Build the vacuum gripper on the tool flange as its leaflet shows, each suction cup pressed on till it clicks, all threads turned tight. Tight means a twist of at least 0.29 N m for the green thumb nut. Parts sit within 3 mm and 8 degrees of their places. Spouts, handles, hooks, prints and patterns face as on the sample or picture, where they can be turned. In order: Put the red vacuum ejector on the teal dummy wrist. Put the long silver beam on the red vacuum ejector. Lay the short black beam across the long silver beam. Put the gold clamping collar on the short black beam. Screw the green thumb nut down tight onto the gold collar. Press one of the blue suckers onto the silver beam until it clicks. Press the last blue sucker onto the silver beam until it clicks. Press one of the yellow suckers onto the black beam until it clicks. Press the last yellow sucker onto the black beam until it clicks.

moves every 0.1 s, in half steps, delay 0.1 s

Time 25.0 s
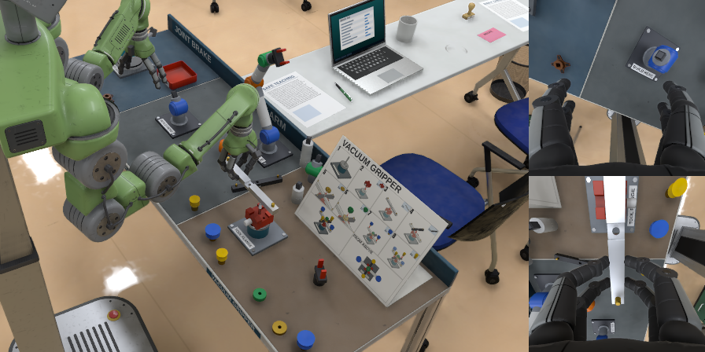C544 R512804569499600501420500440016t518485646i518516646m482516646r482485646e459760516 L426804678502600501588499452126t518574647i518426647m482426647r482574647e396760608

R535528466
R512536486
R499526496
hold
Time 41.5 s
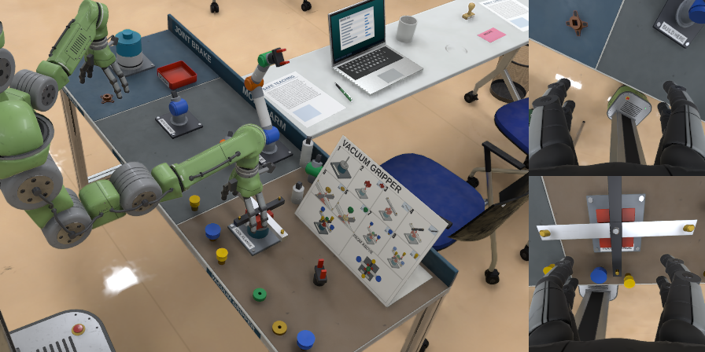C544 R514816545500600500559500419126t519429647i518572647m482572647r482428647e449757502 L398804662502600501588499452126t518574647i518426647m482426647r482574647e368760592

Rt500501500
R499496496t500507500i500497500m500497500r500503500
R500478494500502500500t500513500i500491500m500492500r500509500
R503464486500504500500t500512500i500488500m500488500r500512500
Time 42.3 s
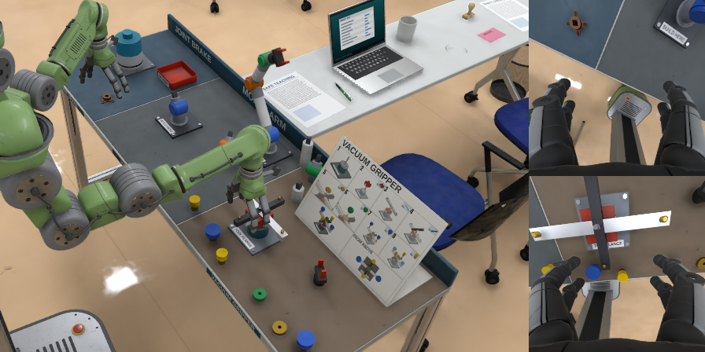C544 R517812537500600500550500413101t519441647i518558647m482559647r482441647e450756498 L398804663502600501588499452126t518574647i518426647m482426647r482574647e368760592

R533536401500534500500t500505500i500488499m500489500r500511500
R533536401500534500500t500507500i500488493m500489496r500511495
R533534403498534500500t500508500i500488489m500489492r500512491
R533534403498534500500t500509499i500488485m500488486r500512485
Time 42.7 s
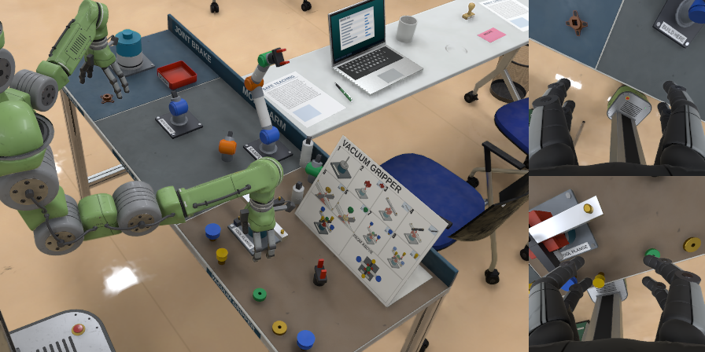C544 R524819516500600501527501404080t519448647i518543645m482546646r482455646e452761489 L398804662502600501588499452126t518574647i518426647m482426647r482574647e368760592

R533534403500532500500t500509496i500489490m500488487r500512488
R533534403500532500500t500509492i500496494m500490491r500509492
R533534403498534500500t500509489i500497498m500496496r500504497
R532534405498534500500t500512487i500498499m500497499r500502499
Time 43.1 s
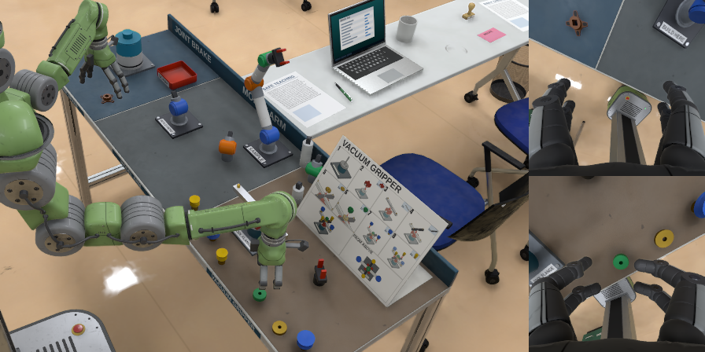C544 R533828493499600501499501400053t519461641i518530631m482529631r482471631e458764479 L398804662502600501588499452126t518574647i518426647m482426647r482574647e368760592

R532538407499532498500t500510492i500499500m500499500
R527542416499528498500t500507500i500491497m500491497r500509497
R516544446500518500500t500494505i500499500m500499500r500501500
R506542477500508498500t500498499
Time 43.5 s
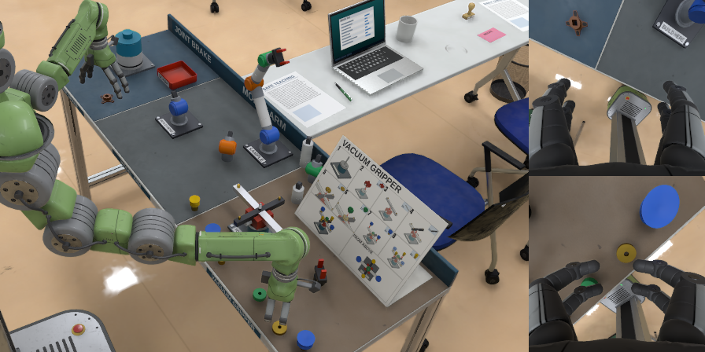C544 R539837474499600501477500403037t519472633i518525629m482525629r482475629e464765472 L398803662502600501588499452126t518574647i518426647m482426647r482574647e368760592

R499526496499502498500t500501496
Ri500502501
hold
Rt500502499
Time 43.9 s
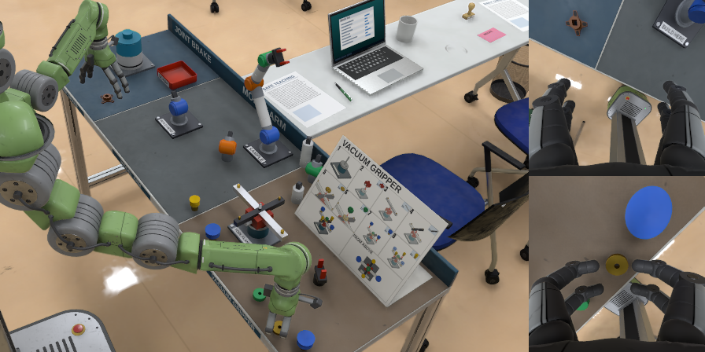C544 R540841473499600500475500403040t519471631i518527630m482527630r482473630e464766472 L398803662502600501588499452126t518574647i518426647m482426647r482574647e368760592

Rt500501500
hold
hold
R500498502
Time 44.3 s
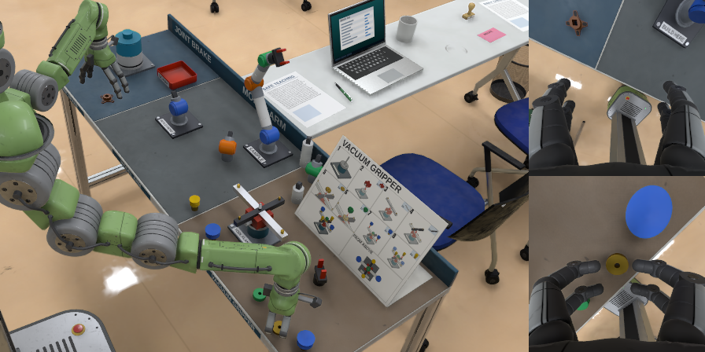C544 R540841473500600500475500403039t519472631i518527631m482527630r482473630e464766472 L398803662502600501588499452126t518574647i518426647m482426647r482574647e368760592

hold
hold
hold
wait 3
R499512498
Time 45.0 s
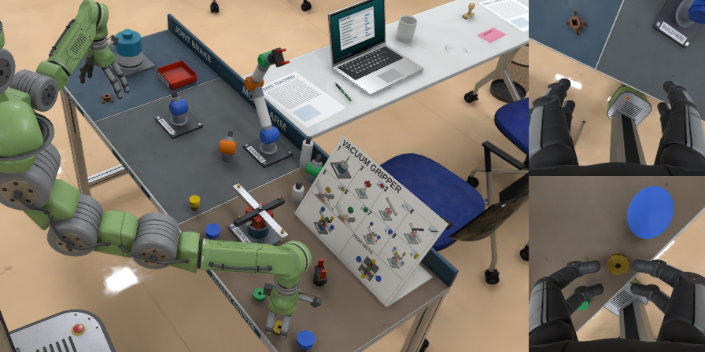C544 R540841473500600500475500403039t519472631i518527631m482527630r482473630e464766472 L398803662502600501588499452126t518574647i518426647m482426647r482574647e368760592

R500524494
R500532494
R499530498
R496524499
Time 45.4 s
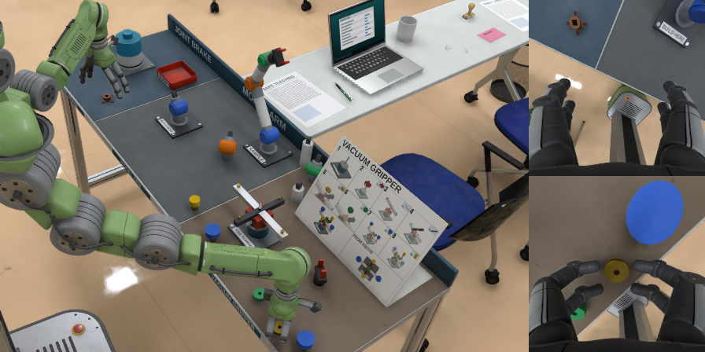C544 R540848473499600500475500403039t519472631i518527631m482527630r482473630e465767472 L398804662502600501588499452126t518574647i518426647m482426647r482574647e368760592

R498512500
R498506500
R498500500
hold
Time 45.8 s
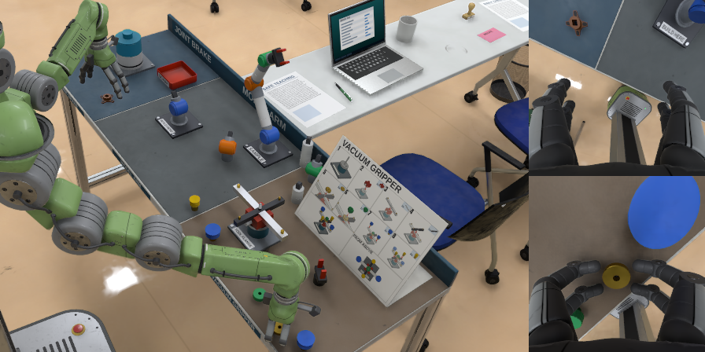C544 R540850473500600500475500403039t519472631i518527631m482527630r482473630e466767472 L398804662502600501588499452126t518574647i518426647m482426647r482574647e368760592

hold
Rt500505500i500495500m500495500r500505500
hold
Ri500495500m500495500
Rt500503500i500495500m500495500r500505500
Ri500495500m500495500r500505500
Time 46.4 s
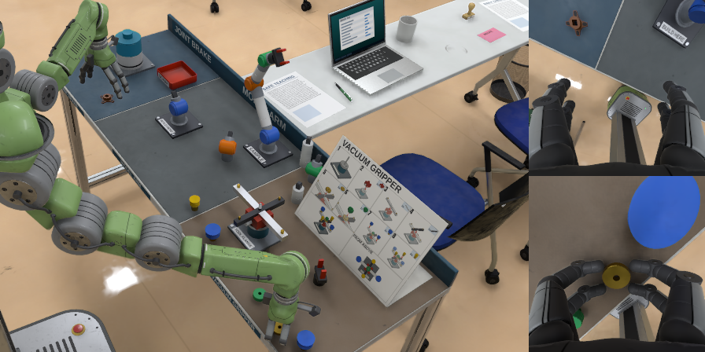C544 R540850473500600500475500403030t519477631i518523631m482522630r482478630e465767472 L398803662502600501588499452126t518574647i518426647m482426647r482574647e368760592

Rt500502500i500495500m500495500r500505500
Rt500503500i500495500m500495500r500505500
Rt500504500i500495500m500495500r500505500
Rt500504500i500501500m500501500r500499500
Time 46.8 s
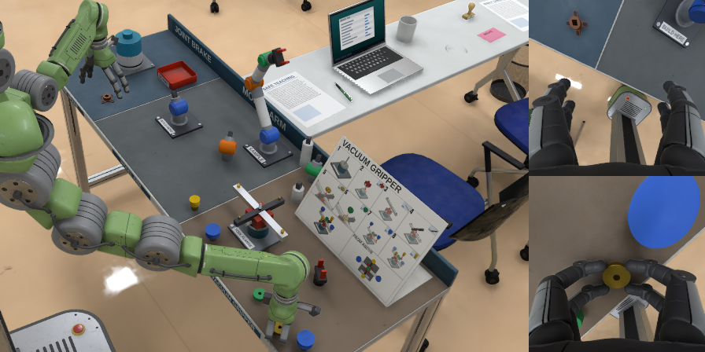C544 R540850473500600500475500403023t519479631i518518631m482517631r482482631e465767472 L398804662502600501588499452126t518574647i518426647m482426647r482574647e368760592

Rt500499499i500499499m500499499r500501499
Rt500501499i500495498m500496498r500505498
R498500500t500502498i500492497m500492497r500507497
Rm500493497
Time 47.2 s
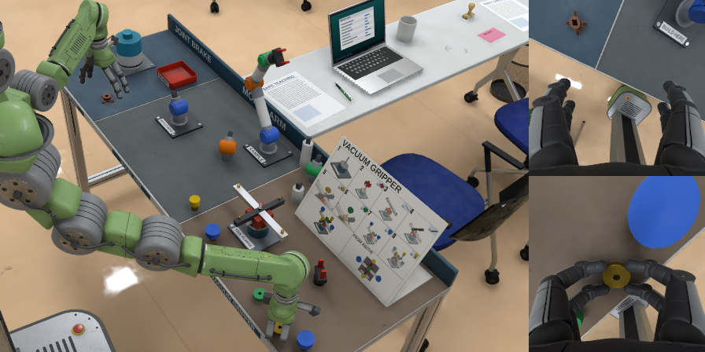C544 R540850473500600500475500403021t519481630i518517631m482517630r482482631e466767472 L398804662502600501588499452126t518574647i518426647m482426647r482574647e368760592

Rt500503498r500508497
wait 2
R496490499t500504498i500493496
R496482499500500498500r500509496
R498474501i500492496m500493496
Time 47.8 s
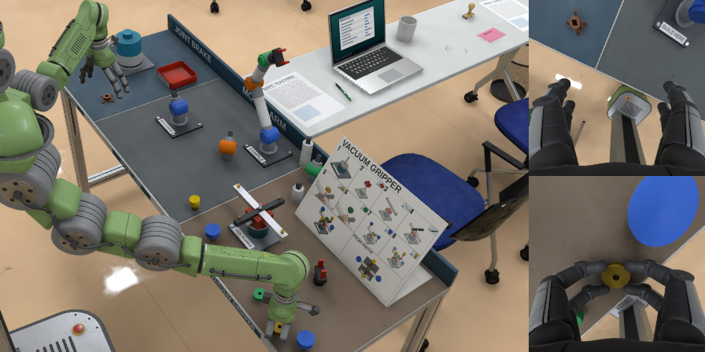C544 R540849473500600500475500403020t519481630i518517631m482516631r482482631e465767472 L398804662502600501588499452126t518574647i518426647m482426647r482574647e368760592

R496468507
R493456529500496500500m500492496
R488448555500492500500t500505498i500491496m500491496r500510495
R485448577500490500500
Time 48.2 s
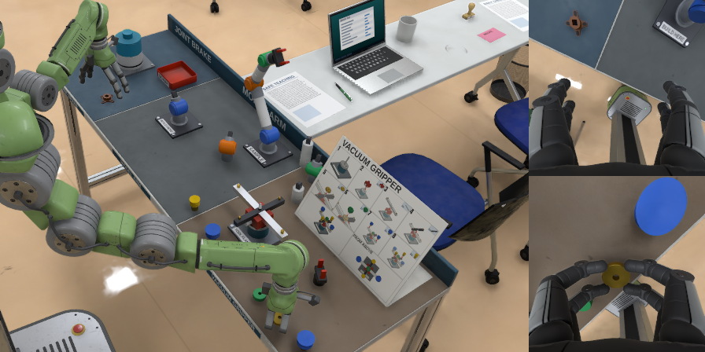C544 R539841477501600501477501403020t519481630i518517631m482516630r482482631e463767473 L398803662502600502588499452126t518574647i518426647m482426647r482574647e368760592

R482450588500490500500
R481452594500490502500
R481454594500490502500
R482454595500490500500
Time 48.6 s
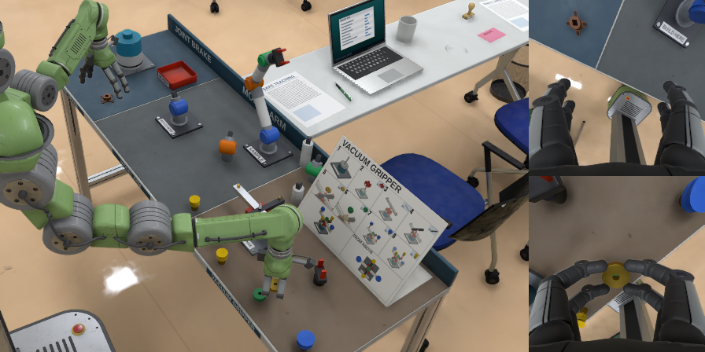C544 R535830499500600500485500401020t519481631i518517631m482516631r482482631e459765483 L398804662502600501588499452126t518574647i518426647m482426647r482574647e368760592

R481454592500488500500
R481452592502488500500
R481452592502490500500
R481454592500490500500
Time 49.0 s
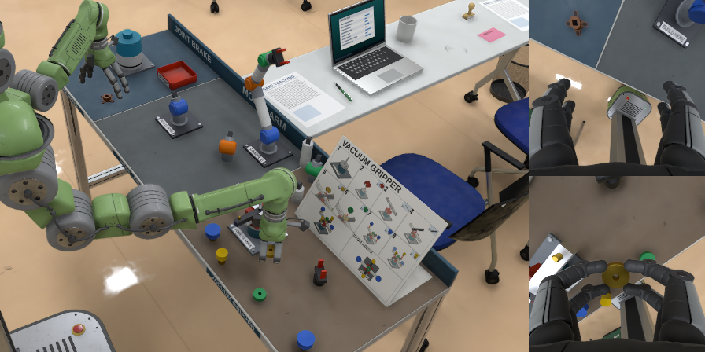C544 R531820519501600500493500400020t519481631i518517631m482516631r482482631e458760492 L398804662502600501588499452126t518574647i518426647m482426647r482574647e368760592

R481454592500490500500
R483452593502488500500
R483452593502488500500
R481454592500490500500
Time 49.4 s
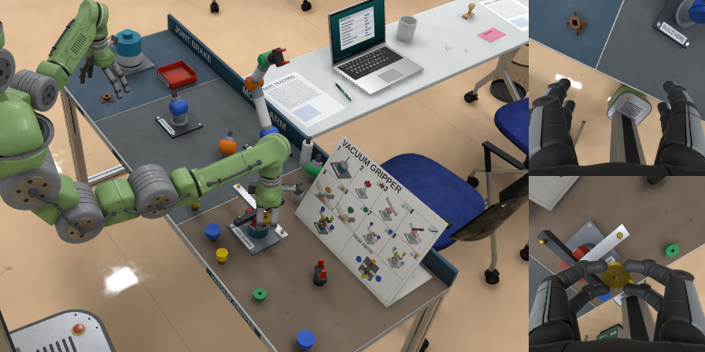C544 R528812537501600500501500400020t519481631i518517631m482516631r482482631e459756499 L398804662502600501588499452126t518574647i518426647m482426647r482574647e368760592

R481458586500490500500
R487482561502492500500
R492506533
R495510511
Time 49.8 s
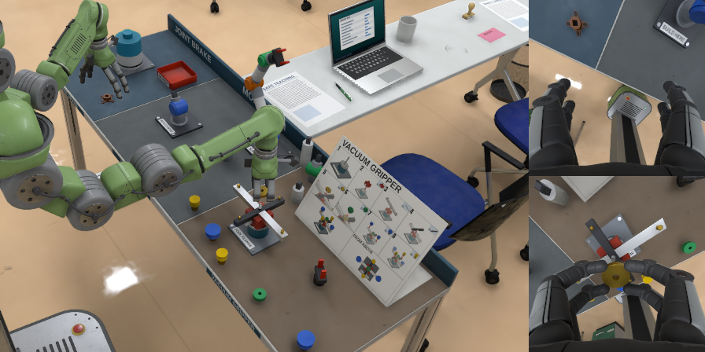C544 R525806553500600499507499400020t519481631i518517631m482516631r482482631e460749509 L398804663502600501588499452126t518574647i518426647m482426647r482574647e368760592

R498504500
hold
R499498496
hold
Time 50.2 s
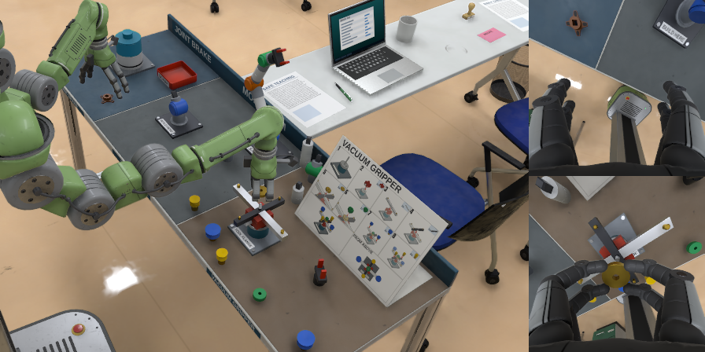C544 R525807554500600500507500400020t519481631i518517631m482516631r482482631e460749510 L398804662502600501588499452126t518574647i518426647m482426647r482574647e368760592

hold
hold
R499498496
hold
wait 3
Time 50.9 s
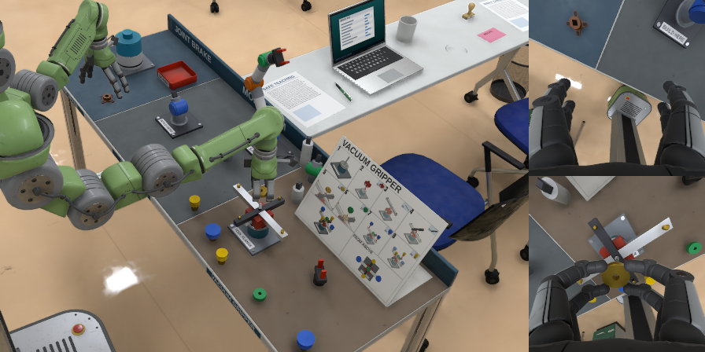C544 R525807554500600500507500400020t519481631i518517631m482516631r482482631e460749510 L398804662502600501588499452126t518574647i518426647m482426647r482574647e368760592

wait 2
R499512496
R500526494
R500538494
R499540496
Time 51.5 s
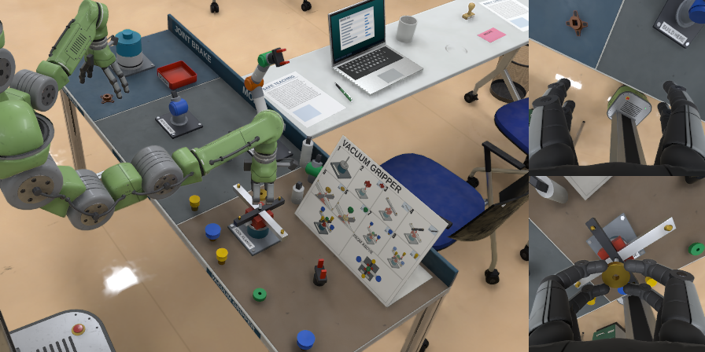C544 R525811553500600500507500400020t519481631i518517631m482516631r482482631e460751510 L398804662502600501588499452126t518574647i518426647m482426647r482574647e368760592

R497532497
R499518498500500500500
R499512498
R499512498
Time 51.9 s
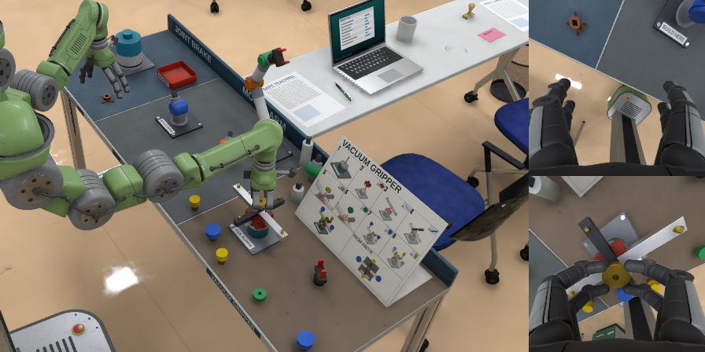C544 R525818553500600500507500400020t519481631i518517631m482516631r482482631e461754510 L398804662502600501588499452126t518574647i518426647m482426647r482574647e368760592

R497520497
R499526498
R499524498
R499516498
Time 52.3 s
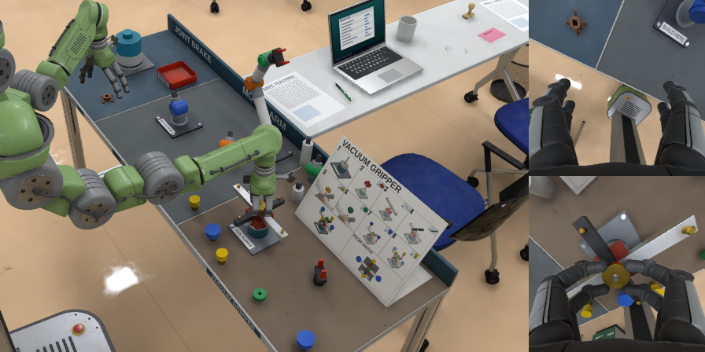C544 R525823553500600500507500400020t519481631i518517631m482516631r482482631e461755510 L398804662502600501588499452126t518574647i518426647m482426647r482574647e368760592

hold
hold
hold
hold
Rt500503498i500493496m500494497r500508496
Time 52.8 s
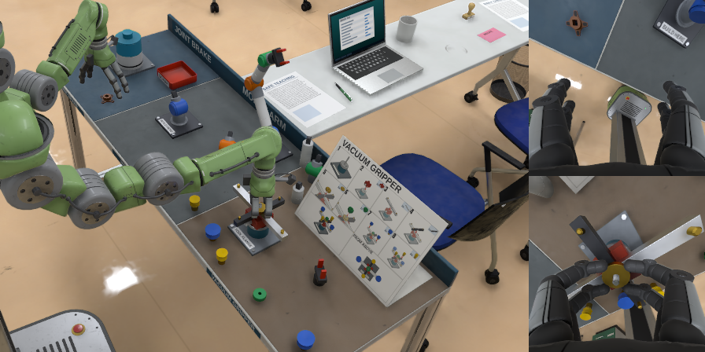C544 R525824553500600500507500400020t519481630i518517631m482516631r482482631e461756510 L398804662502600501588499452126t518574647i518426647m482426647r482574647e368760592

Rt500501500i500497499m500498499r500503499
R499498496t500499500i500501500m500501500r500499500
R499494496t500498500
R499482498t500497500i500503500m500503500r500498500
R499468498t500497500i500503500m500503500r500497500
R497462497t500495500i500507500m500508500r500494500
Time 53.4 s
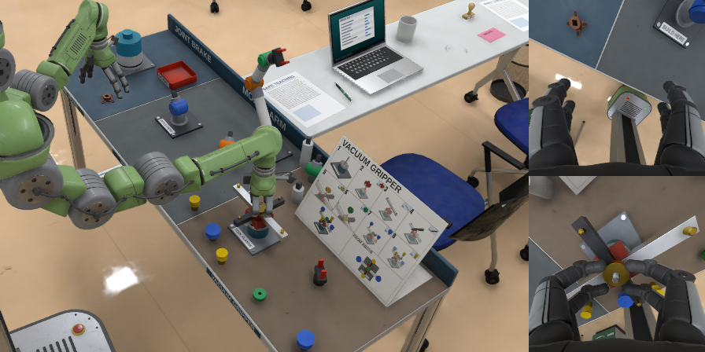C544 R525822553500600500507500400024t519479631i518519631m482518631r482480631e461756510 L398804662502600501588499452126t518574647i518426647m482426647r482574647e368760592

R497460497
R499474498t500498500
hold
hold
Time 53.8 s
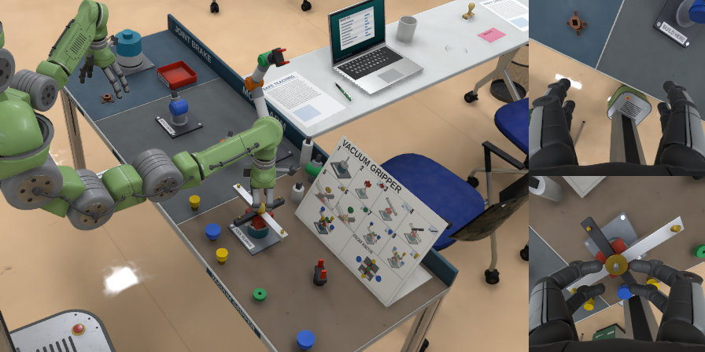C544 R525816553500600500507500400034t519475631i518525631m482525631r482475631e461753510 L398804662502600501588499452126t518574647i518426647m482426647r482574647e368760592

hold
hold
Rt500494506i500506506m500506506r500495506
Rt500482513i500521514m500521514r500480514
Rt499466516i500538516m500538516r500463516
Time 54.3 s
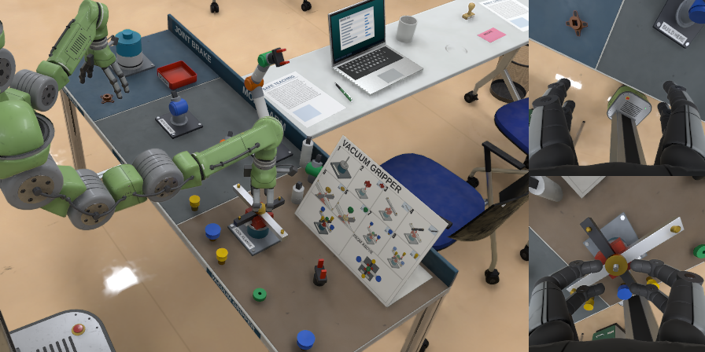C544 R525816553500600500507500400041t519472634i518528634m482528634r482472634e461753510 L398804662502600501588499452126t518574647i518426647m482426647r482574647e368760592

Rt499460510i500541509m500541509r500459509
Rt500470503
Rt500484499i500514499m500514499r500486499
Rt500494499
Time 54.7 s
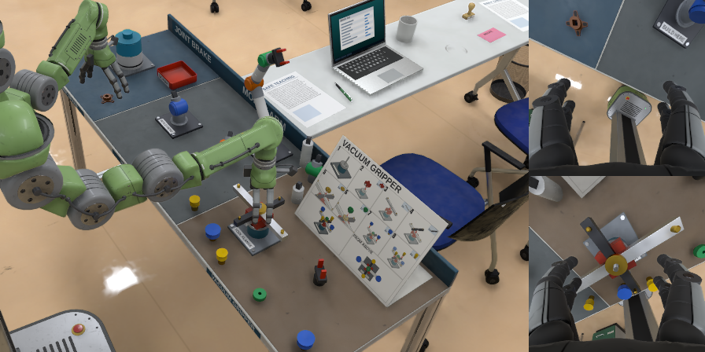C544 R525816553500600500507500400126t518430647i518571647m482571647r482429647e461753510 L398804662502600501588499452126t518574647i518426647m482426647r482574647e368760592

Ri500501500r500498500
R497494497t500505500i500497500m500496500r500503500
R497480497t500511500i500491500m500490500r500509500
R498462493t500512500i500489500m500488500r500512500
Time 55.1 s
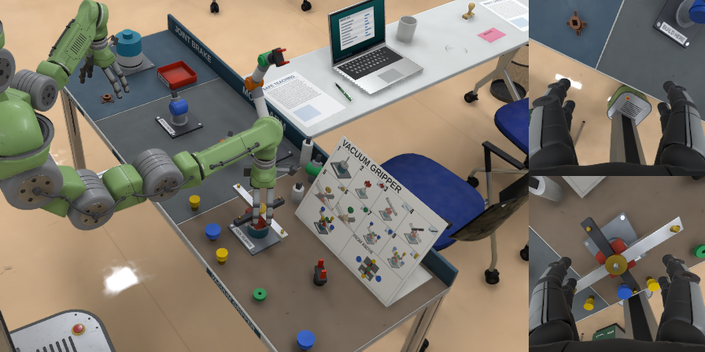C544 R525815553500600500507500400126t518429647i518572647m482572647r482428647e460753510 L398804662502600501588499452126t518574647i518426647m482426647r482574647e368760592

R499452471500498500500t500510500i500489500m500489500r500511500
R500456444500496500500t500507500i500490500m500489500r500511500
R499488421500494500500t500505500i500490500m500489500r500511500
R499522407500494502500t500504500i500490500m500489500r500511500
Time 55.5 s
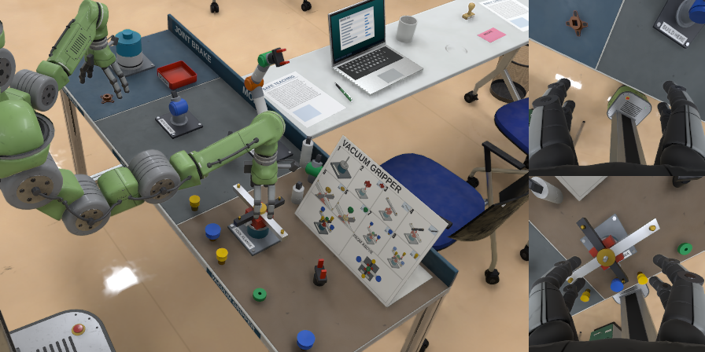C544 R525806546501600500509500400100t518442647i518558647m482557647r482443647e459751506 L398804663502600501588499452126t518574647i518426647m482426647r482574647e368760592

R498542402500494502500t500505500i500490500m500489500r500511500e484528451 Le501502502
R500544403500494502500t500507500i500490500m500489500r500511500
R500544403500494500500t500508500i500490500m500488500r500511500
R499544405498494500500t500508500i500489500m500488500r500511500
